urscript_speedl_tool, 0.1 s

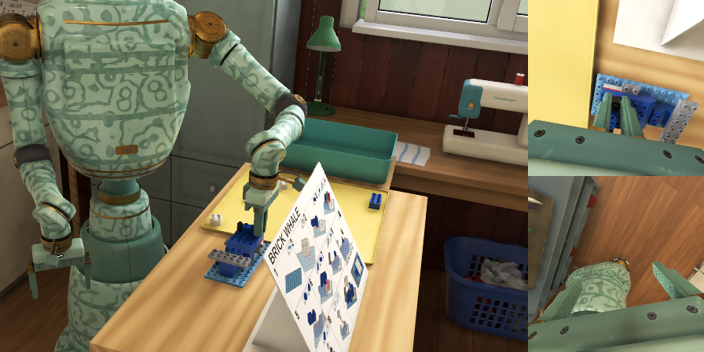R -428 866 1127, 0 100 0, -92 0 -39, 110. L 40 710 1197, 0 100 -1, -34 -1 -94, 14. Base. Camera 1579, 3 43 90, 100 -7 0

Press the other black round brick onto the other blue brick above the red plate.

speedl(in_tool([0.000, 0.000, 0.000, 0.00, 0.00, 0.00]), a=5) # right
rq_move(0) # right
speedl(in_tool([-0.001, 0.000, 0.033, 0.00, 0.00, 0.00]), a=5) # left
rq_move(254) # left
set_base([0.000, 0.000, 0.00])
